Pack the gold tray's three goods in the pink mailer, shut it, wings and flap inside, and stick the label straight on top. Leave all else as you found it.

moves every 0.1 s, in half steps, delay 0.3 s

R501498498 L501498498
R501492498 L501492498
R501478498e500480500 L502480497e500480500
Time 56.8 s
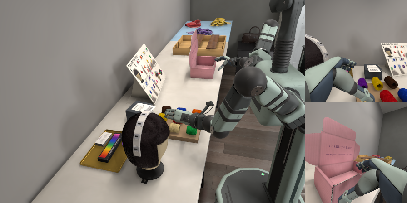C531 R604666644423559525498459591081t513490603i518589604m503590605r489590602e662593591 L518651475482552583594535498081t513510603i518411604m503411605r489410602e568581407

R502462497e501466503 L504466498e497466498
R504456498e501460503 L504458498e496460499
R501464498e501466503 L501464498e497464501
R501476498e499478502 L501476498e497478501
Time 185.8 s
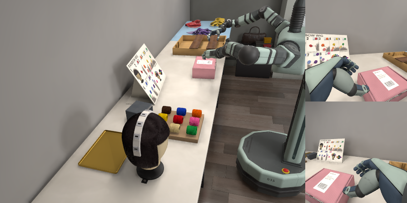C531 R610642716472557423405493529049t512508605i518570605m503570605r489571602e701596707 L586640623517558580596507475050t512492605i518430605m503429605r489429602e604600509

hold
hold
hold
hold
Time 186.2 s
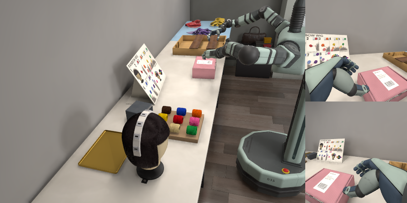C531 R610642716472557423405493529049t512508605i518570605m503570605r489571602e701596707 L586640623517558580596507475050t512492605i518430605m503429605r489429602e604600509

done
